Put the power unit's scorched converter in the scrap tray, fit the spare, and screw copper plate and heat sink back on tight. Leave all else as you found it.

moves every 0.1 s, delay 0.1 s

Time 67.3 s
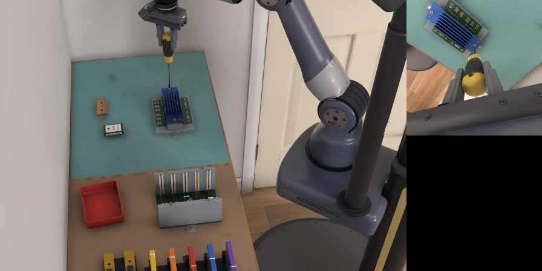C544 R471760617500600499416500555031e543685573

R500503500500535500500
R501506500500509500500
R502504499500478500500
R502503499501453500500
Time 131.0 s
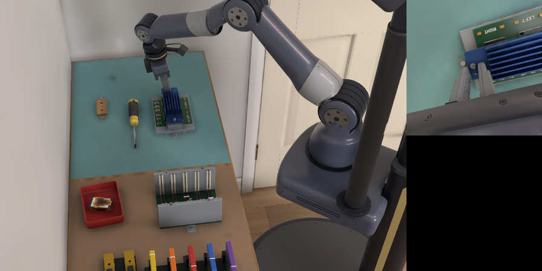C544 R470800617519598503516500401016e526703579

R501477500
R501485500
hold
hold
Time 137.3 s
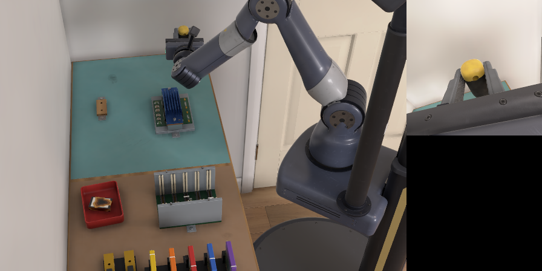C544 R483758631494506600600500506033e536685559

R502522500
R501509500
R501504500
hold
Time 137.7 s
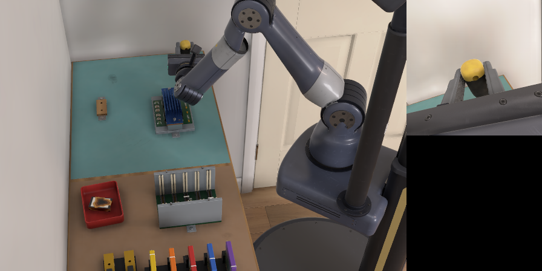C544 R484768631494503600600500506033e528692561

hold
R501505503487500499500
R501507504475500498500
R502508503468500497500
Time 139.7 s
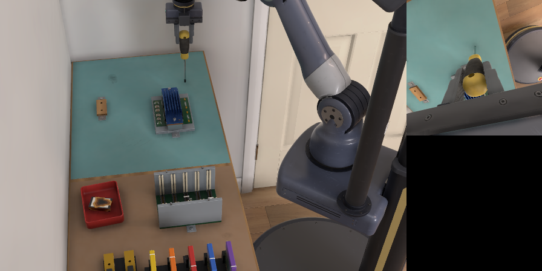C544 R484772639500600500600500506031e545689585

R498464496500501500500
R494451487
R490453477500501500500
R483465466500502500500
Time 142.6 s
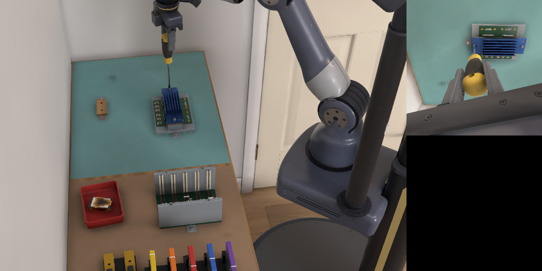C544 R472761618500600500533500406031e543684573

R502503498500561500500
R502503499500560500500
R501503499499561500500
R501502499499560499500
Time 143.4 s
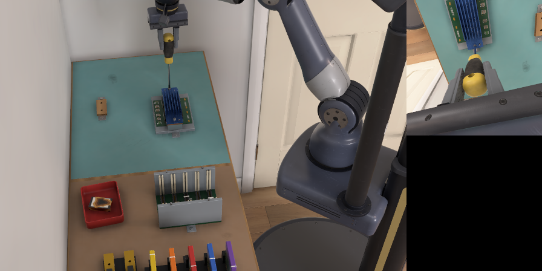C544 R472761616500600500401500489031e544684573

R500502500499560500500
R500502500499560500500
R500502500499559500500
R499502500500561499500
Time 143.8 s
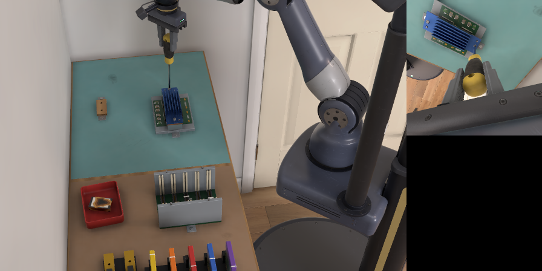C544 R472761616499600500428500569031e543684573

R499502501499560499500
R500502501499557500500
R501502501500535500500
hold
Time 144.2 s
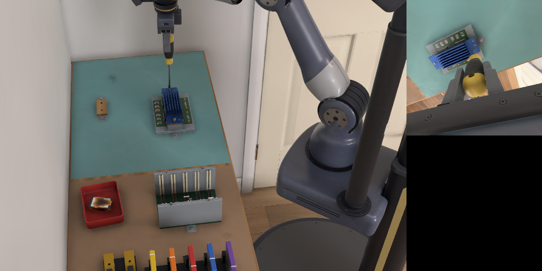C544 R471761617500600500507500600031e543685573

hold
hold
R501498500500497500500
R501494500500491500500
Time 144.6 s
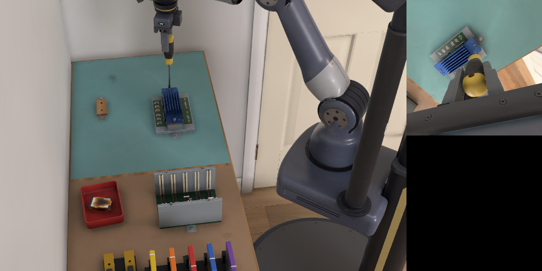C544 R471761617500600500518500598031e543685573

R502493499501472500500
R502496498501452500500
R502499498500444500500
R502499499500442500500
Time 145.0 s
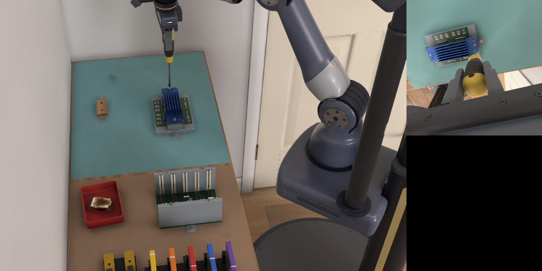C544 R471759616500600500468499595031e543684573

R503499500500441500500
R503499500501441500500
R503499500501441500500
R503499500500440500500
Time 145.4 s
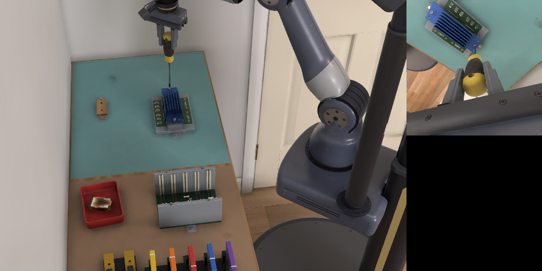C544 R472760616500600500407500536031e544684572

R503499501500441500500
R502499501501442500500
R502499501501442500500
R502499501500440500500
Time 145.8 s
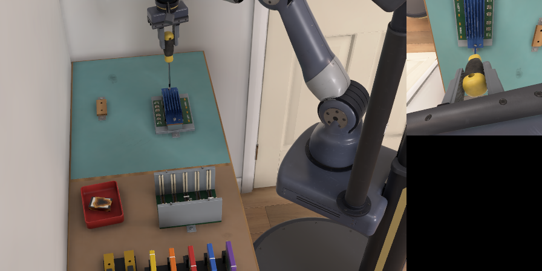C544 R472760617500600500413500450031e544684572

R501499502500441500500
R501499502501442500500
R501499501501442500500
R500499501501441500500
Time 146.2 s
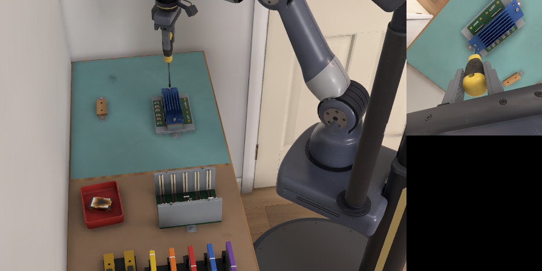C544 R473760617500600500482500402031e544684573

R500499501500441500500
R500499501500441500500
R500499501501440500500
R499499500501440500500
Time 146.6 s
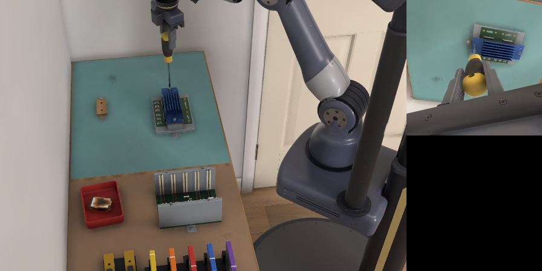C544 R472760618500600500565500424031e543685573

R499499499500440500500
R500500499500446500500
R500503500500465501500
R501505500500491501500
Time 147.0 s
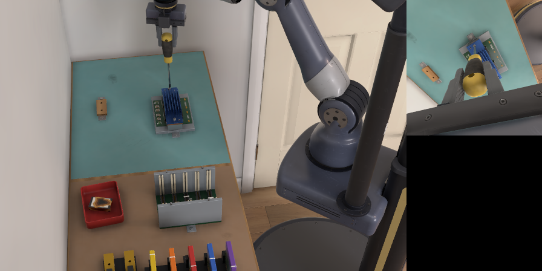C544 R471760618500600500600500495031e543685573

R502504500500523500500
R503501500500547500500
R503501500500558500500
R503501500499560500500
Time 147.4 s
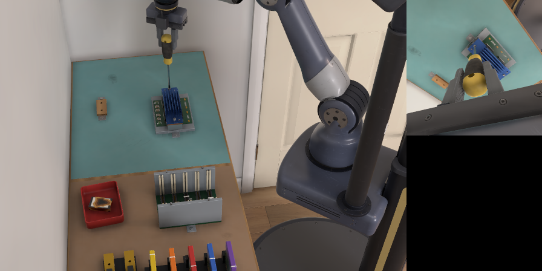C544 R472761618500600500590500456031e543685573

R503501500499561500500
R503501500499561500500
R502501499499561500500
R502501499500561499500
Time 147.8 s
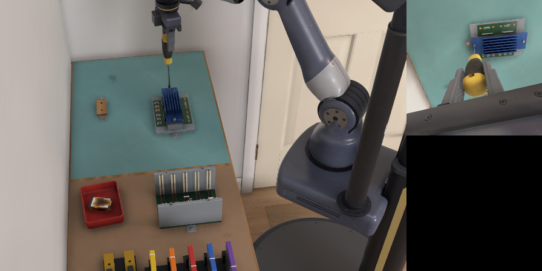C544 R472761618499600500522500402031e544684573

R502501499500561500500
R502501499499560500500
R501501499499561500500
R501501498500561500500
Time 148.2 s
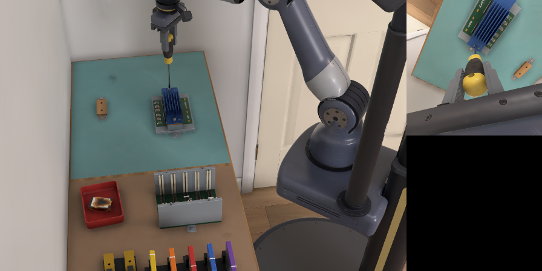C544 R473761617499600500438499421031e544684573

R501501498500561500500
R500501499499560500500
R500501500499561500500
R500501499499560500500
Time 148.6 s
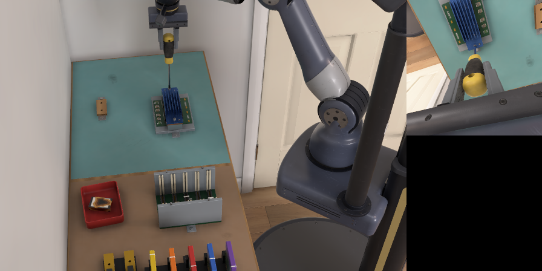C544 R472761616499600500400499499031e544684573

R499501500500560500500
R499501500500559499500
R499501501499561500500
R500501501500561500500
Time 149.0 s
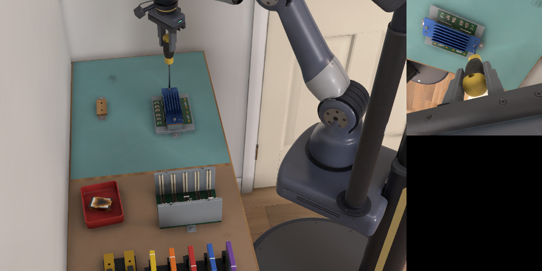C544 R471761616500600500437500577031e543684573

R500501501500560500500
R500501501500556500500
R501501501500536500500
hold
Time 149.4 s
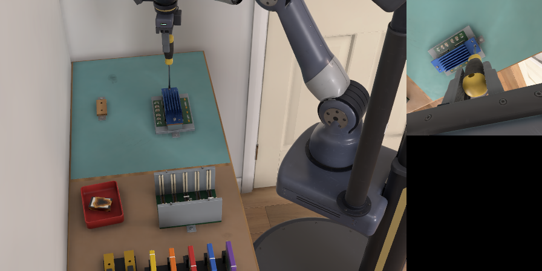C544 R471761617500600500514500599031e543685573

R501501500500503500500
hold
hold
R501497500500497500500
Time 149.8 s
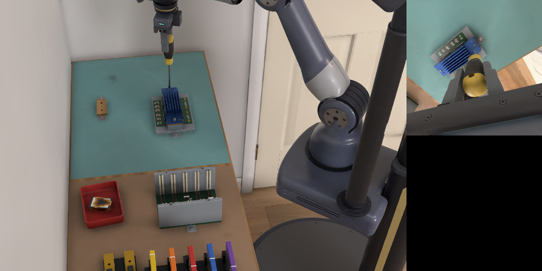C544 R471761617500600500519500598031e543685573

R501494500500490500500
R502494499501472500500
R503497498501452500500
R502499498500444500500
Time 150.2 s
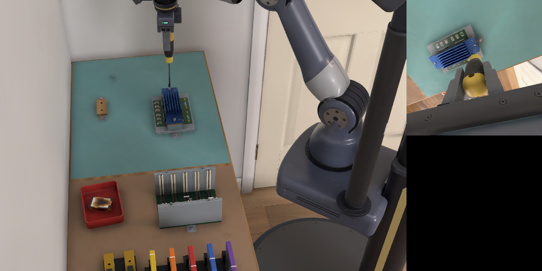C544 R471760617500600501489499599031e543685573

R502499499500441500500
R503499500500441500500
R503499500501442500500
R503499500501441500500
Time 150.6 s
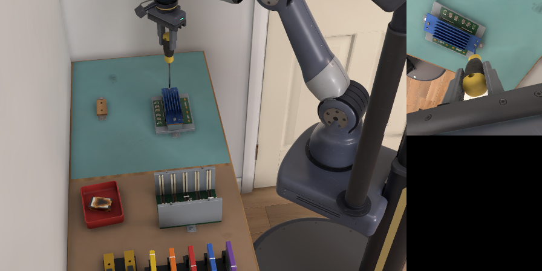C544 R472760616500600500417500556031e543684573

R503498500500440500500
R503499501500441500500
R502499501500441500500
R502499501501441500500
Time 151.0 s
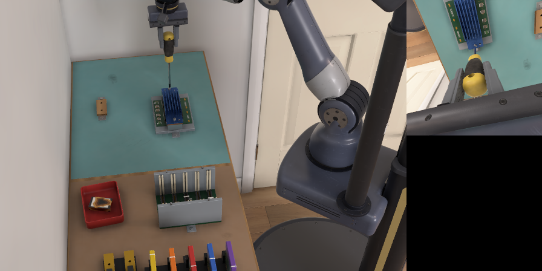C544 R472760617500600500404500470031e544684573

R502499502501441500500
R501499502501441500500
R501499502500441500500
R501499501500442500500
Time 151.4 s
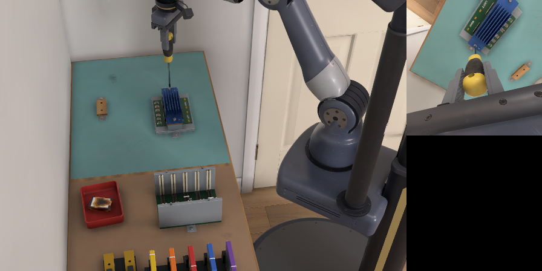C544 R473760617500600500462500407031e544684573

R500499501501441500500
R500499501501441500500
R500499501500441500500
R500499500500441500500
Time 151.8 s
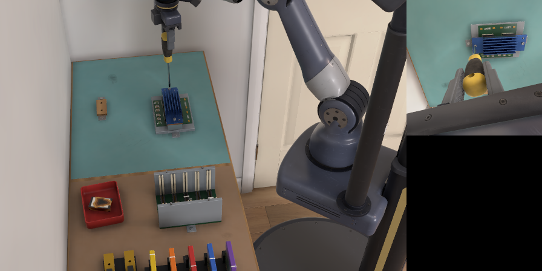C544 R472760618500600500547500412031e543684573

R500499500501441501500
R499499500501440501500
R500499500501446500500
R500503499500466500500
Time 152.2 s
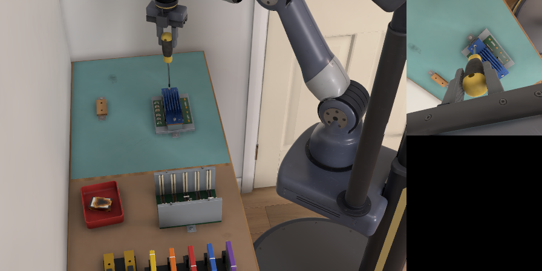C544 R472760618500600500598500480031e543685573

R501506499500492500500
R502505500500522500500
R503502501500547500500
R503501501499557500500
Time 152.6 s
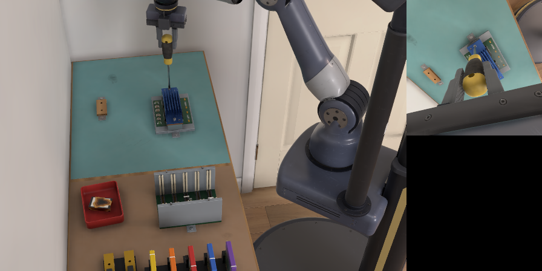C544 R472761618500600500597500476031e543685573

R503501500499560500500
R502501499500560500500
R502501499500561500500
R502501500499561500500
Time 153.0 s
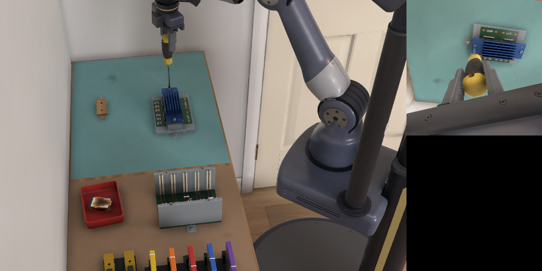C544 R472761618500600500542500409031e543684573

R502501499499560500500
R502501499500560500500
R501501498500561500500
R501501499499561500500
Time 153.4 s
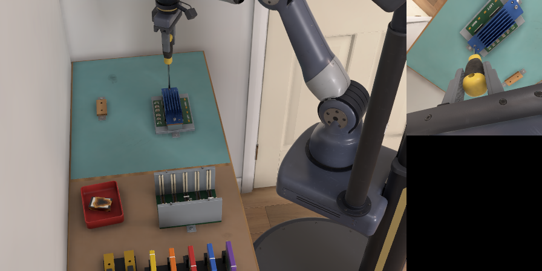C544 R473761617500600500457500410031e544684573

R501501499499560500500
R501501499500561500500
R500501499500561500500
R500501499499561500500
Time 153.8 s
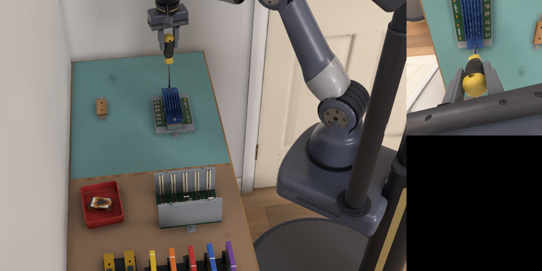C544 R472761616499600500403499477031e544684573

R500501500499560500500
R500501500499560499500
R499501500499561499500
R500501500500560499500
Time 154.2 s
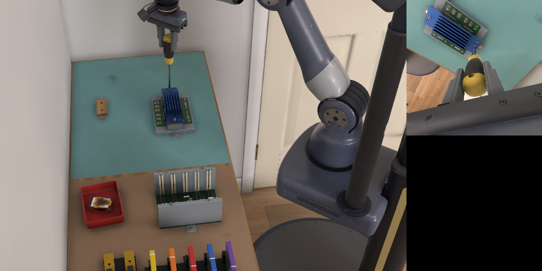C544 R472761616500600500421500562031e543684573

R500501500500560500500
R500501501500561500500
R500501501499557500500
R501501501499536500500
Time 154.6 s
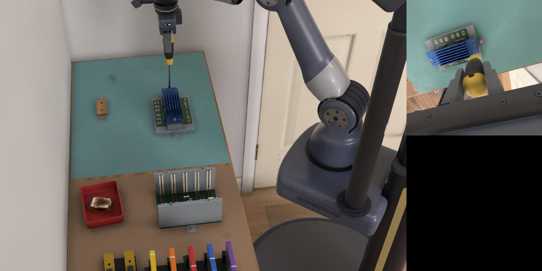C544 R471761617500600500497500600031e543685573

R501501500500514500500
R501501500
hold
R501501500500500500500
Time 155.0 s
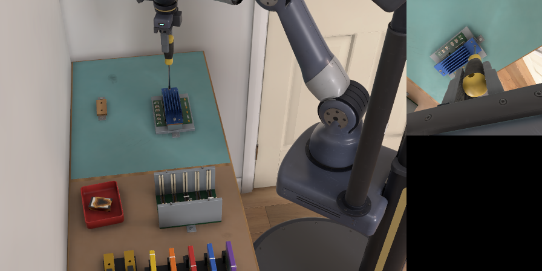C544 R471761617500600500519500598031e543685573

R501497500500497500500
R501494500500491500500
R501494499500472500500
R502497499500452500500
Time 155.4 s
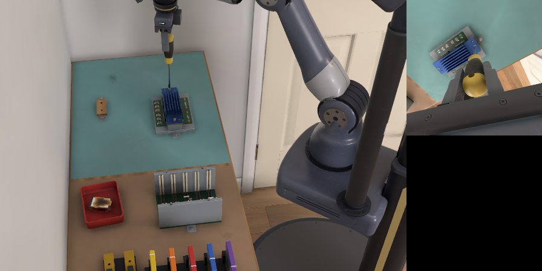C544 R471760617500600500508500600031e543685573

R503499499501443500500
R503499499501442500500
R503499499501441500500
R503499499500442500500
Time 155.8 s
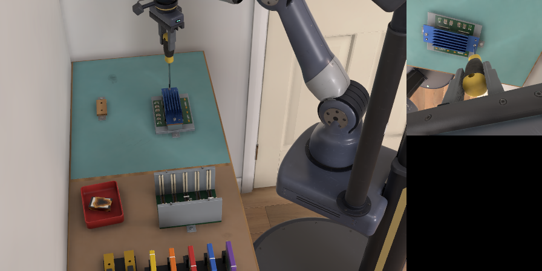C544 R472760616500600500430500572031e543684573

R503499500500441500500
R502499501500441500500
R502499501501440500500
R502499501501442500500
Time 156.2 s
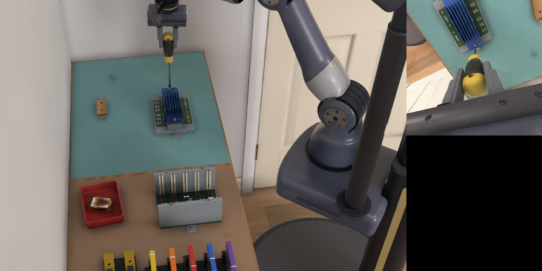C544 R472760617500600500400500492031e544684573

R502498501501441500500
R502499501500441500500
R502499501500442500500
R501499502501441500500
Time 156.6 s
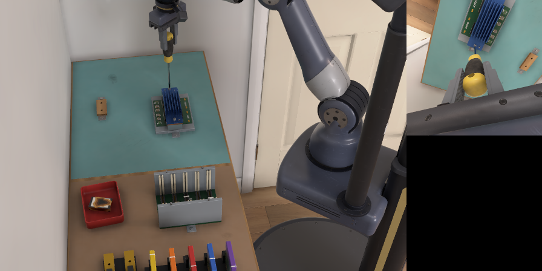C544 R473760617500600500442500418031e544684573

R501499502501441500500
R501499501500441500500
R500499501500441500500
R500499501501441500500
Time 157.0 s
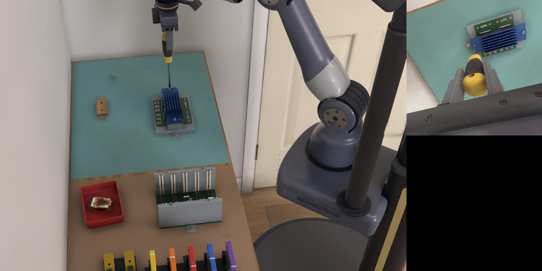C544 R472760618500600500526500403031e544684573

R500499501501441500500
R500499500501441500500
R499499499500441500500
R499500499500444500500
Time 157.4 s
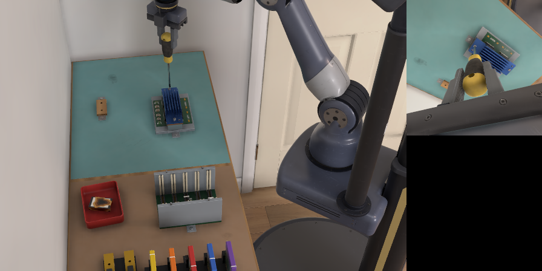C544 R472760618500600500591500460031e543685573

R500503500500466501500
R501505500500492501500
R502504500500523500500
R503502500500547500500
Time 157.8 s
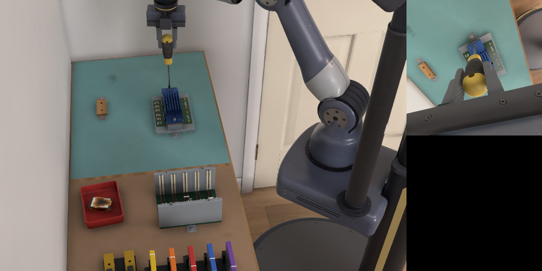C544 R471761618500600500600500494031e543685574

R503501500500558500500
R503501500499559500500
R503501500499561500500
R502501499500560500500
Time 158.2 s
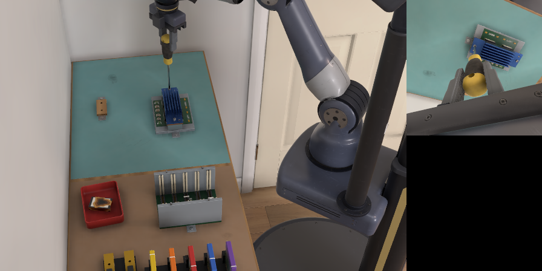C544 R472761618500600500562500422031e543685573

R502501499500561500500
R502501499499561500500
R502501499499561500500
R501501499499561500500
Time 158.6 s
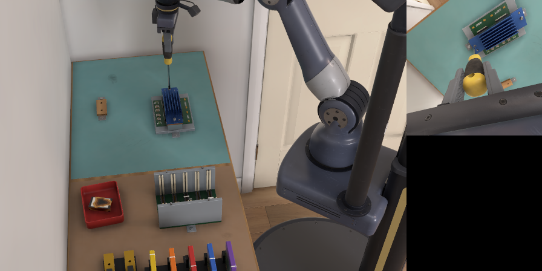C544 R473761617500600500478500402031e544684573

R501501498500561500500
R501501498500561500500
R501501499499560500500
R500501499499561500500
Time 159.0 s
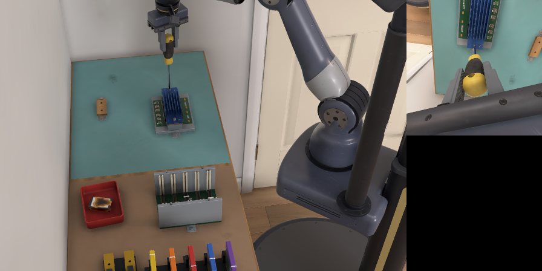C544 R472761616499600500410500456031e544684573

R500501499499561500500
R500501499499560500500
R500501500499560500500
R499501500499560499500
